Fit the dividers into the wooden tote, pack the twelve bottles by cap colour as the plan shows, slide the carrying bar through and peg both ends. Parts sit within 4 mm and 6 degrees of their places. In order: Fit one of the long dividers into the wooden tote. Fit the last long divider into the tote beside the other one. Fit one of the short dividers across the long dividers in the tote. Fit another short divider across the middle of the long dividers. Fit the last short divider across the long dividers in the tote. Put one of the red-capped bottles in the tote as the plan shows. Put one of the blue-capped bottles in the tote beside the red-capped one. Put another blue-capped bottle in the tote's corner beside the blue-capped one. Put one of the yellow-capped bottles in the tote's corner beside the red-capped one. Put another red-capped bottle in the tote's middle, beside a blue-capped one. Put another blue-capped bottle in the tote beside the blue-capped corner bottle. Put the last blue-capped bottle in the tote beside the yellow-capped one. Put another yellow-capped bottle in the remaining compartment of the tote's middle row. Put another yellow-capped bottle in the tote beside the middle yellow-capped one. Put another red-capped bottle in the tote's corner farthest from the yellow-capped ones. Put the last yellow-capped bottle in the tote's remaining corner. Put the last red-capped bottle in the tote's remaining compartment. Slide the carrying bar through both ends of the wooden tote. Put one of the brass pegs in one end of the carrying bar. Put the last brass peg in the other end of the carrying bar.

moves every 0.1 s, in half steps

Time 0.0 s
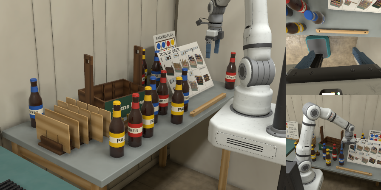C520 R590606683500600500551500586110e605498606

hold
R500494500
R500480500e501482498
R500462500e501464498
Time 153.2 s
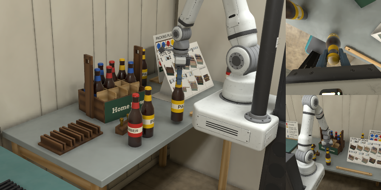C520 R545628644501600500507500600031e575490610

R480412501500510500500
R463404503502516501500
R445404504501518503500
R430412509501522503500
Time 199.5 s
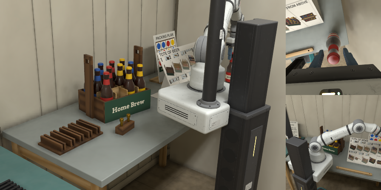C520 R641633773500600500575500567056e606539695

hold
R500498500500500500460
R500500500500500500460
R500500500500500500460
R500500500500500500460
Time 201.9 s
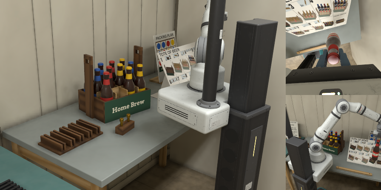C520 R605593750501600500575499567031e584500666

R407452438
R407454438
R407456438
R407458438
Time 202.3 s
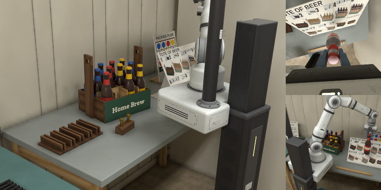C520 R586584738501600500575499567031e576491652

R405460435
R403462435
R403464435
R403466437
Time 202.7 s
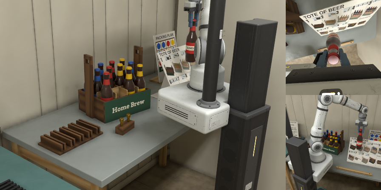C520 R567577725501600500575499567031e570486638

R405466437
R403468437
R403470435
R401470435
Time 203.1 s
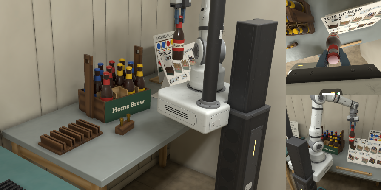C520 R547571712501600500575499567031e567484626

R401472435
R401474435
R401476435
R401478435
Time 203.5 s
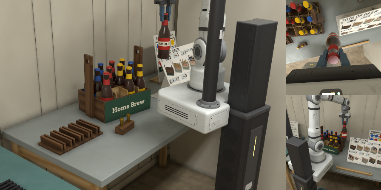C520 R527566698501600500575499567031e567483619

R401480435
R399484436
R399486434
R399490434
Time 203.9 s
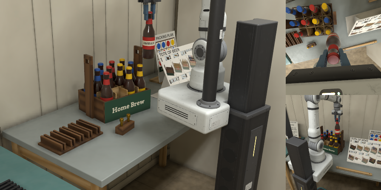C520 R507564685501600500575499567031e566483617

R399492434
R397500434
R399508434
R403524437
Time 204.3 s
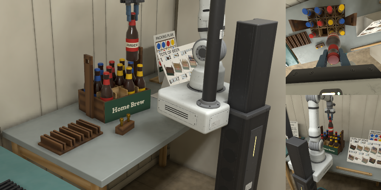C520 R487564672501600500575499567031e560484619

R412538443
R437562458
R462580476
R486592491
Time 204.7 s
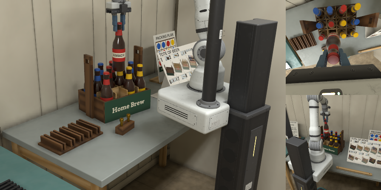C520 R474574663500600500575500567031e551485622

R495592497
R500576500
R500552500
R502524500
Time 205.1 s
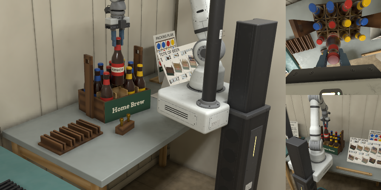C520 R473592663500600500575500567031e544487625

hold
hold
hold
R500510500
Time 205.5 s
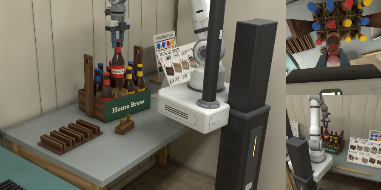C520 R473594663500600500575500567031e543488625

R500524498
R502532498500502500500
R500532498
R502534500
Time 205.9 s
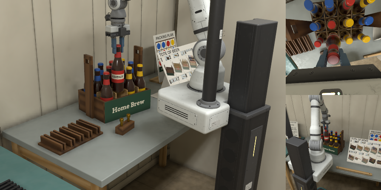C520 R473600662500600500575500566031e541489627

R500538500
R500552500
R502566498
R502574498
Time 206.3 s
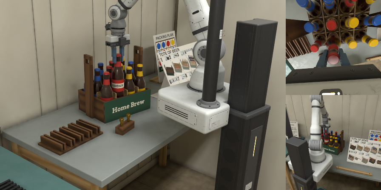C520 R473613662500600500575500566031e535491630

R502572500
R502568500
R500558498
R500542498
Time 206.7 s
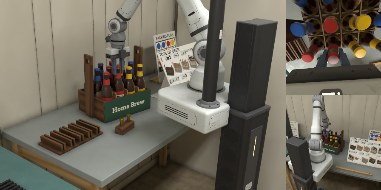C520 R473627662500600500575500566031e526496634

R502528498
R502512500
hold
R500496500
hold
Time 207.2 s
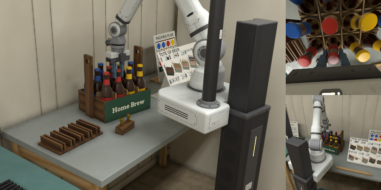C520 R473630663500600500575500566031e523498636

R500500498500500500515
hold
hold
hold
hold
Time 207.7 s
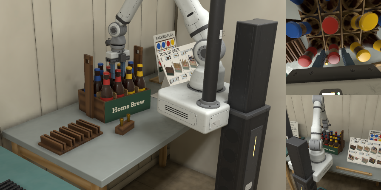C520 R473630662500600500575500566046e523498636

hold
R502496500
R502478500
R500456500
R500442500500498500500
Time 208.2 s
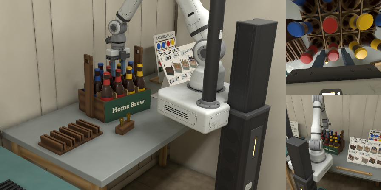C520 R473626662500600500575500566046e526496635

R504440503500496500500
R520450514502492502500
R539462529504486503500
R565474542503476505500
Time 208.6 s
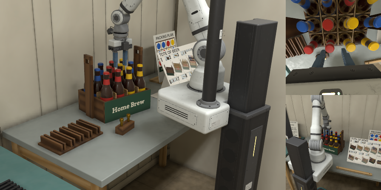C520 R475617664499600501572500569046e535492632

R579484553505468505500
R582492556505464507500
R579498553507462507500
R577504551507462507500
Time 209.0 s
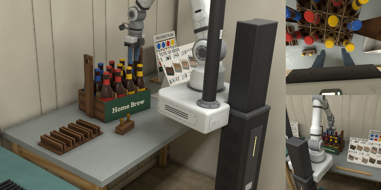C520 R493614676493600503552501585046e546488632

R576506548505462507500
R574510548505462507500
R573514550505462507500
R575522550505462507500
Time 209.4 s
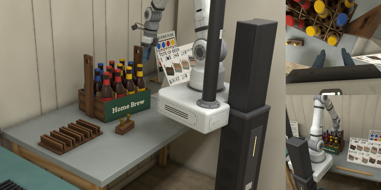C520 R508616686486599504528500596046e553487635

R576530548502462509500
R571544543500464508500
R560554537501468506500
R538554524501478504500
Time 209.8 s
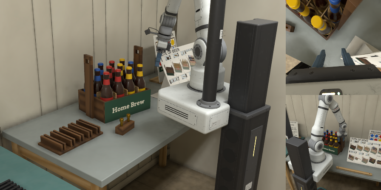C520 R521623694480598500506501600046e555490647

R518544512502486502500
R505526503502492500500
hold
hold
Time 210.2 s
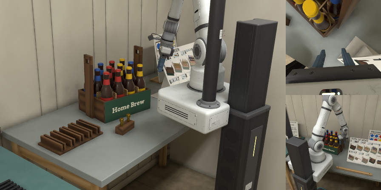C520 R525630696478598499496500600046e555493653

hold
B497500500
B487500500
B475500500
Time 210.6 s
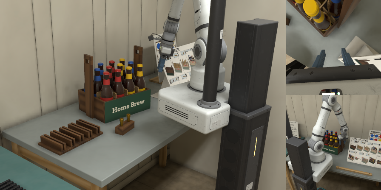C520 R526631695479598499496500600046e556493651

R503496495 B464500500
B457500500
B455500500
B458500500
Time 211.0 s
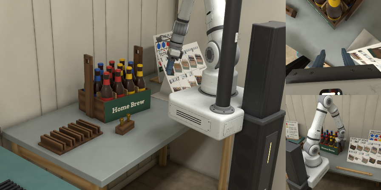C520 R537630682478598499496500600046e566493639

B466500500
B478500500
hold
hold
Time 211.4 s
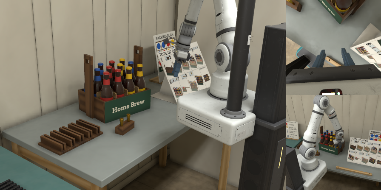C520 R543630675478598499496500600046e573493631

hold
hold
hold
hold
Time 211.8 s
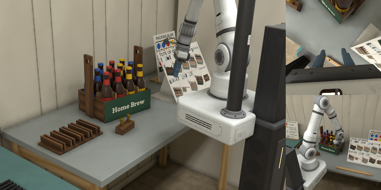C520 R543630675478598499496500600046e573493631

R511492508500496500500
R527484516500492502500
R549488529499484504500
R566502538499478506500
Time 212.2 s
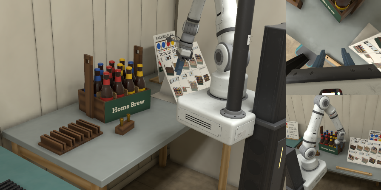C520 R546628677477597498492500600046e576493632

R578514547498470508500
R584520550498466508500
R584524548498464508500
R581526545496464507500
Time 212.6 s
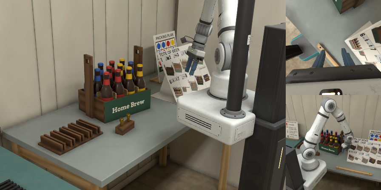C520 R564632688473596491468500595046e584498643

R577528544496464507500
R575530544496464507500
R573532542496464507500
R575534542497464505500
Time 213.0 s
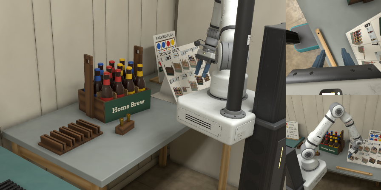C520 R578637696471594482447500585046e593507655

R579538543495464505500
R579544543495466505500
R573550540495470505500
R560550535497474504500
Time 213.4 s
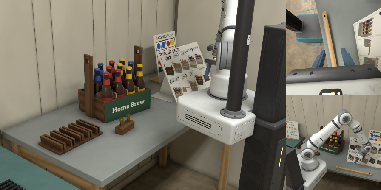C520 R596646705473591470426500568046e602519667

R540546523498482502500
R522538513498488502500
R509522504
hold
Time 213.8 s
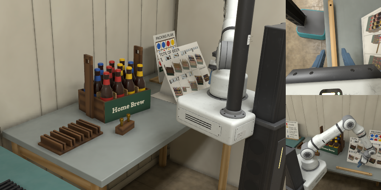C520 R602654709474590466420500560046e605528672

hold
hold
R495516495
R490534488500502498500
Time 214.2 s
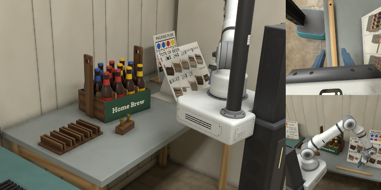C520 R602655708474591466420500560046e605528673

R489554483
R489564485500502500500
R492566488
R495558495
